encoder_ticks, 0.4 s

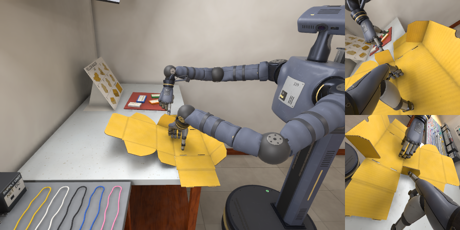R joints 74 30 -64 57 86 -84 -55, 646 -225 858, -5 -25 -97, 22 94 -26, 96, tips 17 -31 114, 34 147 93, 5 41 64, -10 38 59, -21 38 55. L joints 67 24 -70 72 90 -63 -40, 597 31 817, 1 -1 -100, -19 98 -1, 79, tips 15 0 125, 21 -93 126, 4 -95 125, -13 -96 121, -27 -95 107. Torso joints 614. Base. Camera 685 813 1326, -5 -90 -43, -100 4 4
2892,2393,1319,2694,3032,1097,1424,96,17,-31,114,34,147,93,5,41,64,-10,38,59,-21,38,55,2810,2318,1256,2871,3068,1329,1592,79,15,0,125,21,-93,126,4,-95,125,-13,-96,121,-27,-95,107,614,0,0,2048

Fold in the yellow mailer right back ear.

2866,2372,1313,2765,3009,1116,1508,96,17,-31,114,20,152,84,5,40,63,-10,37,59,-21,38,55,2801,2312,1251,2857,3066,1333,1581,79,16,0,125,21,-94,125,4,-94,125,-12,-97,121,-27,-97,107,614,0,0,2048
